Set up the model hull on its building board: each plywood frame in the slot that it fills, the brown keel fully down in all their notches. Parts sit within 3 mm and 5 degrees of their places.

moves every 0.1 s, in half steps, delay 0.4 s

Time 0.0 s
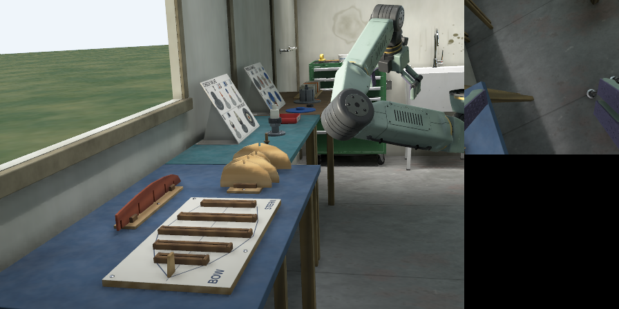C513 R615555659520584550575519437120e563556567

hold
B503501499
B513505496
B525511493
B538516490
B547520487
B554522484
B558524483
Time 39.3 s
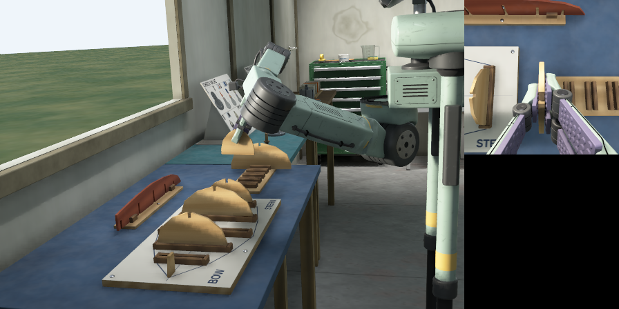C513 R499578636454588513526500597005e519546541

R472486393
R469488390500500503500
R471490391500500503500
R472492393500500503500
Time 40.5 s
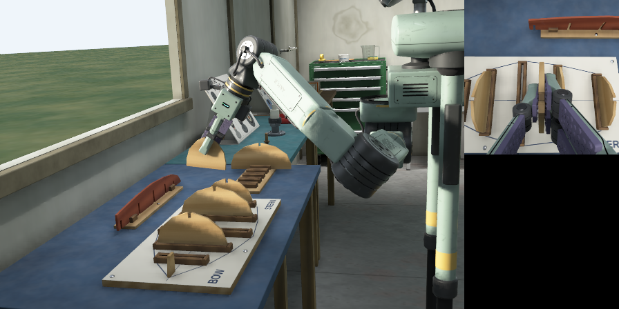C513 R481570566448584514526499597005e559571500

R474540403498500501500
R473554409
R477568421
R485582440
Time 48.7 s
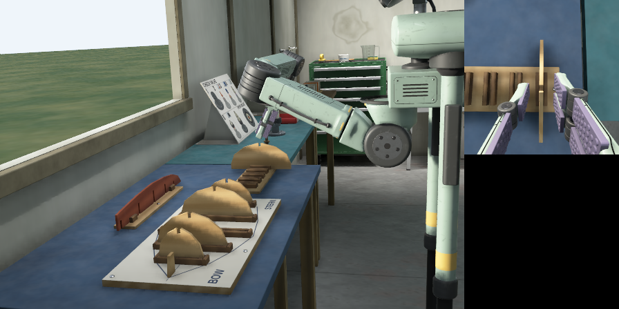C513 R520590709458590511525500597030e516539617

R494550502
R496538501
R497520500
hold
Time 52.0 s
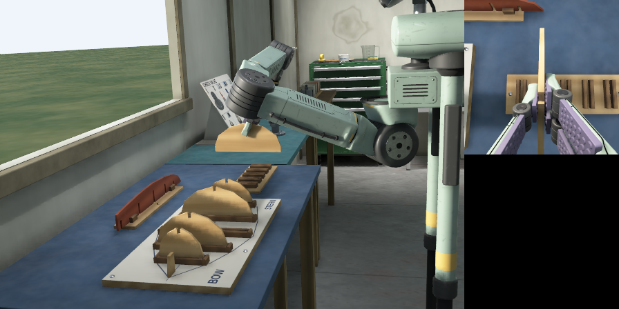C513 R506579665457589512526499597005e509542575

R472484393e539528399
R472486393e551522398
R470488394498500501500e567510400
R470492394e576508403
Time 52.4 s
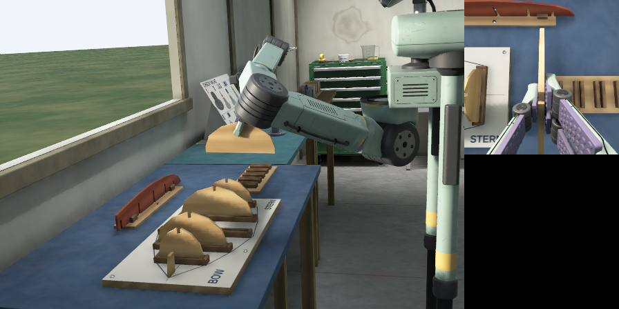C513 R500575643456589512526500597005e514543552

R470494394501500502500e571526414
R471496396e565538425
R471500391e581524427
R472504393498500501500e580522437
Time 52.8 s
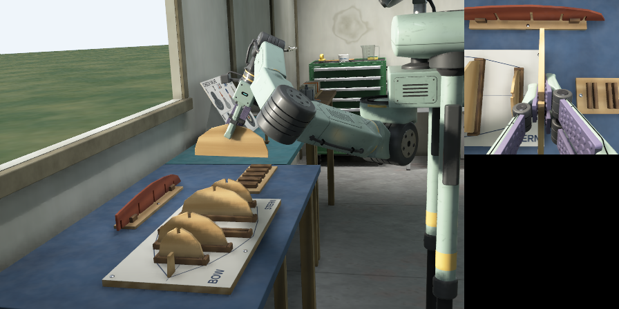C513 R494572620454588512525500597005e525548530

R473508395
R471514396
R472522397
R473532399
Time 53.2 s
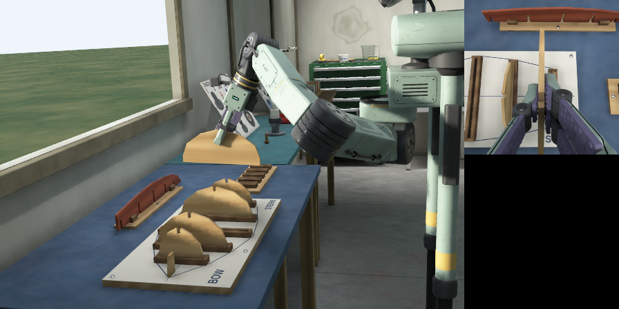C513 R488572597454588513525499597005e541554513

R474542406500498503500
R476558417
R481574435
R490574458
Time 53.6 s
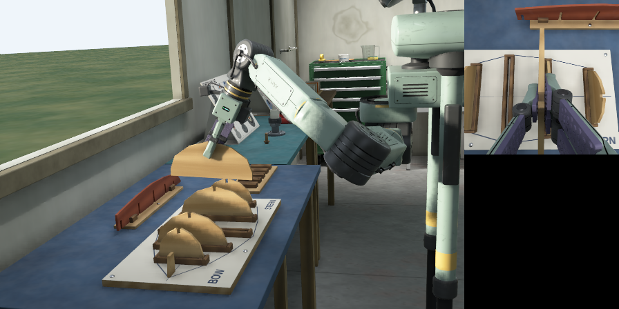C513 R482575575454588513526499597005e555564503

R496562481
R499538496
R500516500
hold
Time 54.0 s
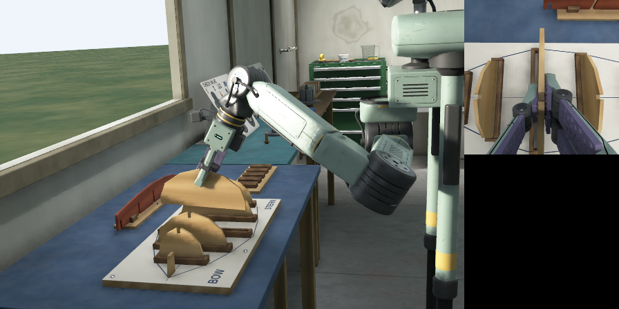C513 R478589558453587513525500597005e565577498

hold
R500508500
R500516500
R502518499
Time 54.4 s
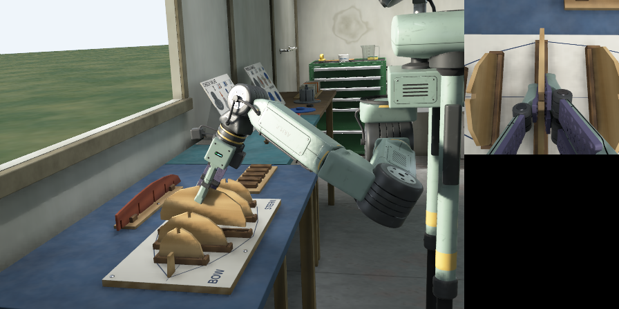C513 R478596557453587512525500597005e569584497

R503516498499500498500
R504512499
R506508498
R503508498499500496500
R500510500500500493500
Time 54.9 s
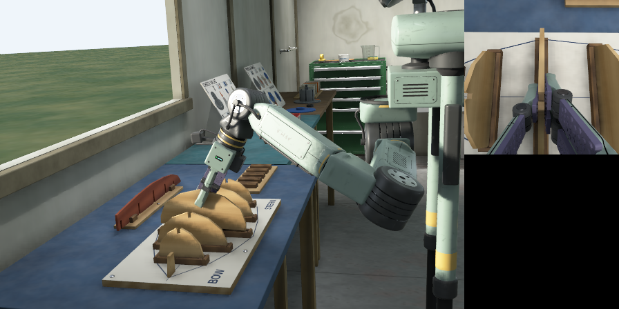C513 R478599556453587512525500597005e569585497

R496512501499500491500
R496512501497500492500
R497506502
R498502501
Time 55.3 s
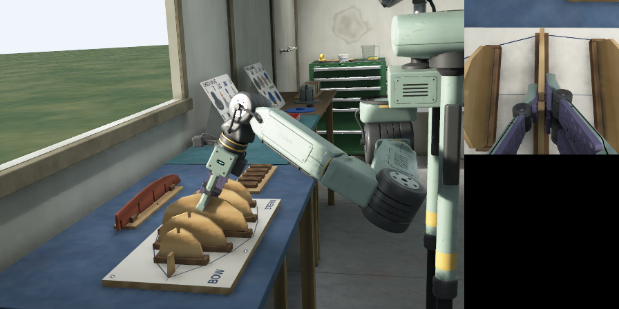C513 R478600556453587512525500597005e570586497

hold
hold
R500502500500500500524
hold
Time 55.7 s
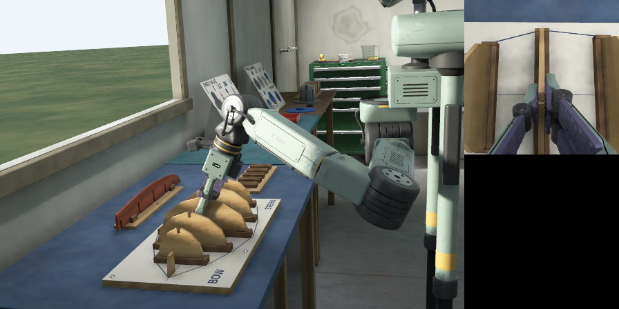C513 R478603556458590511525500597005e567585498

hold
hold
hold
hold
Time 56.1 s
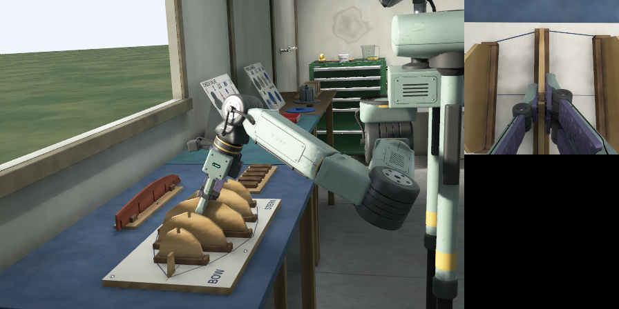C513 R478603556458590511525500597007e567585498

R502486499
R508464497
R511440502500502500500
R507424510499506498500
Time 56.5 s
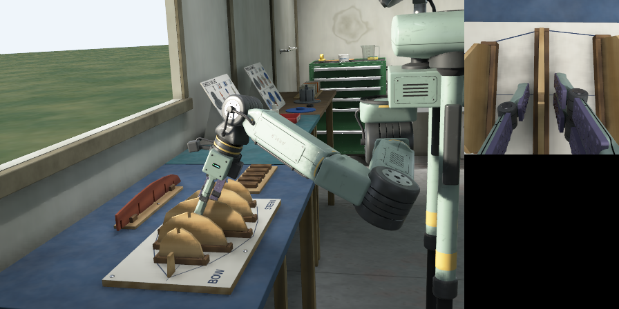C513 R477603556458590511525500597030e567585498

R489428530499518498500e459462511
R466444553500536500500
R452468568502550499500
R447484571500556500500
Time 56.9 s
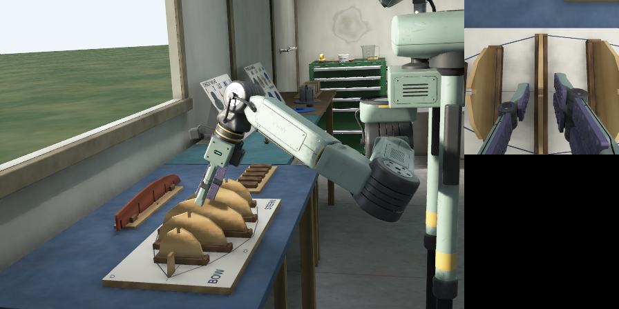C513 R479594557458590511526500597030e567581498

R451496566500558500500
R455502558500558500500
R457506554500560500500
R459508553500560500500
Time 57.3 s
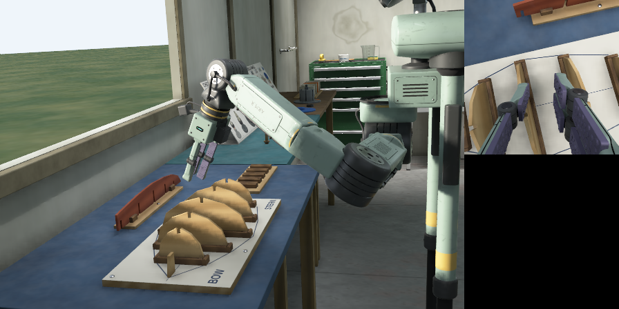C513 R472583568464590523552500585030e555574502

R459510553501560502500
R459510553501560502500
R457512554500560500500
R455516558498560501500e436484572
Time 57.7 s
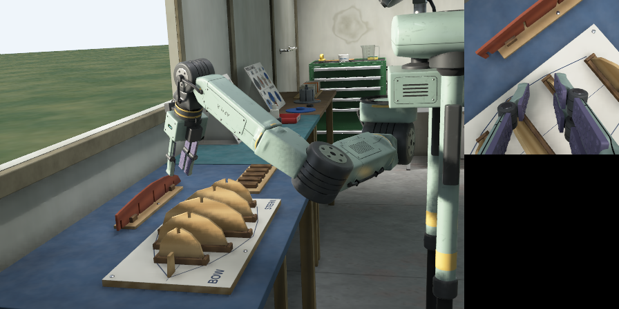C513 R462584580477591535584499555030e540574511

R450520564500556503500e441468576
R443522572501554502500e436472593
R437526573501542502500
R436534576498526501500
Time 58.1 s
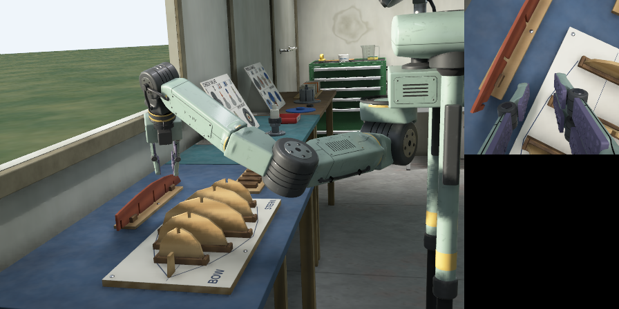C513 R453586592496590542599499513030e525574523

R446534567498512501500
R461530549500502503500
R478522528
R490512510
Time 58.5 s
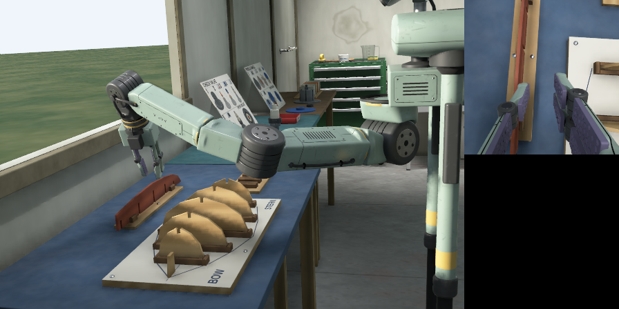C513 R440591607511590542597499478030e512569543

hold
hold
R500498500
hold
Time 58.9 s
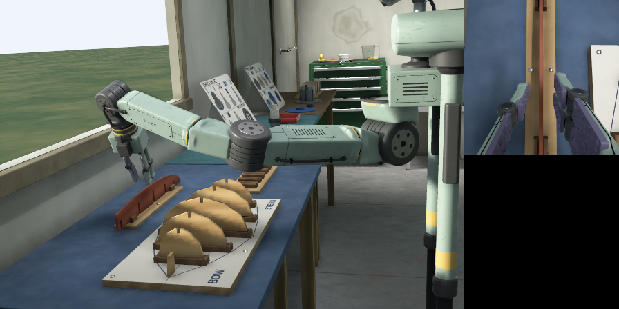C513 R433597616512590541597499475030e506569557

hold
hold
R500498500
hold
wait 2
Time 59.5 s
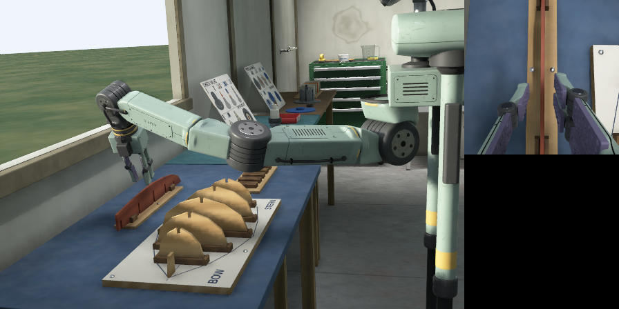C513 R433597616511590541597499475030e506569557

R502520503
R506538508
R505554511498500501500
R505556514
R504550512501502502500
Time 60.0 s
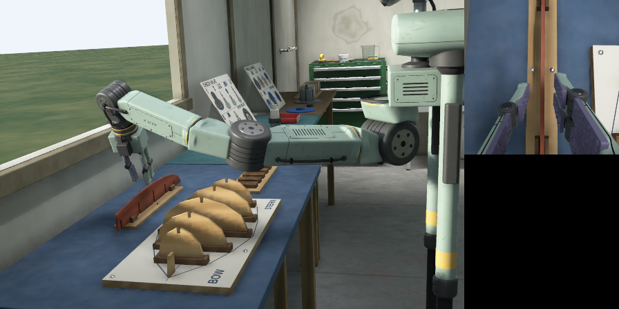C513 R433597616511590541597500475030e506569557

R503540508
R502522503500500500500
hold
hold
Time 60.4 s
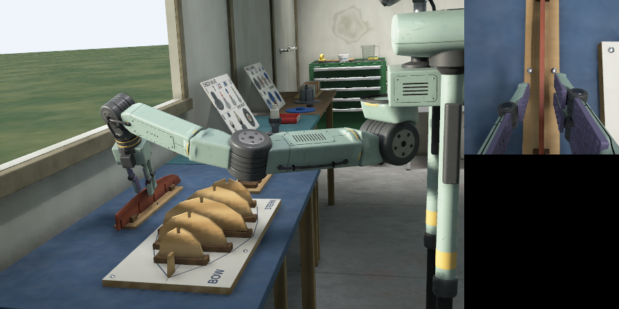C513 R434607618510591540597500475030e506575555

hold
R500500500500500500470
hold
hold
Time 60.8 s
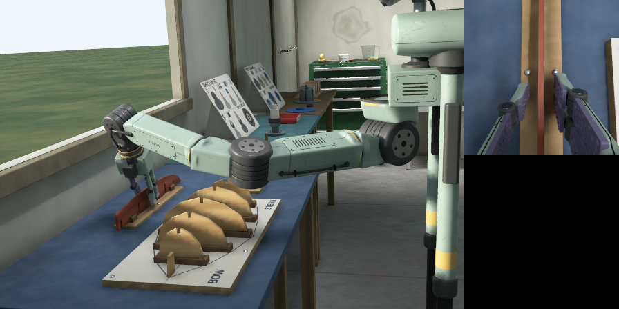C513 R435612619510591541597500475030e506578554

hold
hold
hold
hold
hold
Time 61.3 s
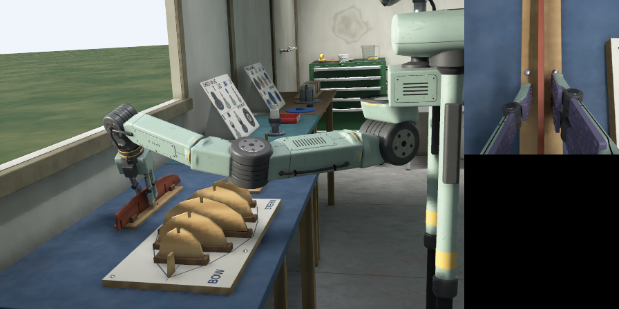C513 R435612619510591541597500475019e506578554

hold
hold
R500496500
R500476500
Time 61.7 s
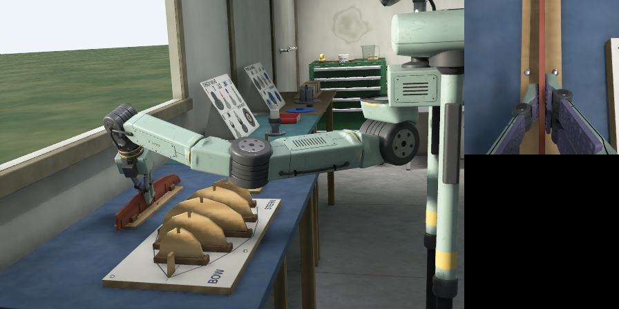C513 R435612619510591541597500475005e506578554

R500450500
R505424494
R512408486
R529408468
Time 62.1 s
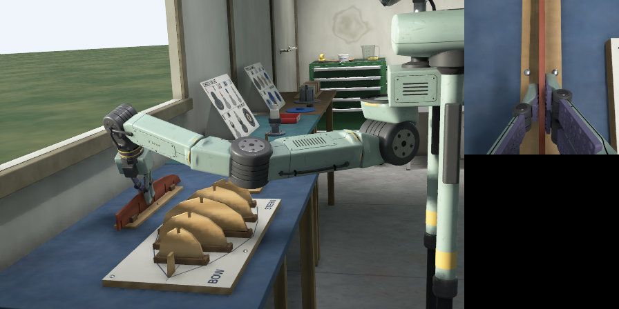C513 R435612619510591541597500475005e506578554

R544420452500498500500
R552440442502488499500
R552458445500476497500
R541474454500462497500
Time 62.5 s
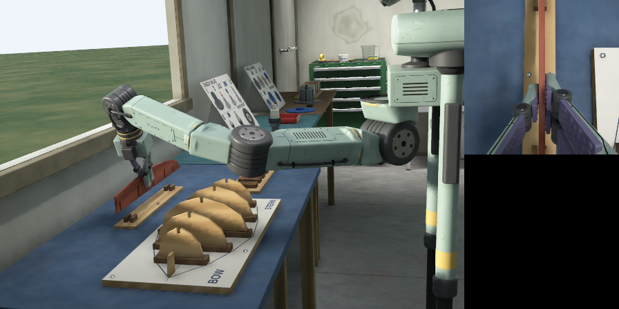C513 R435600618510591541597501475005e506570554

R531482464502450499500
R524488471502446499500
R521490473502446499500
R520490476500444497500
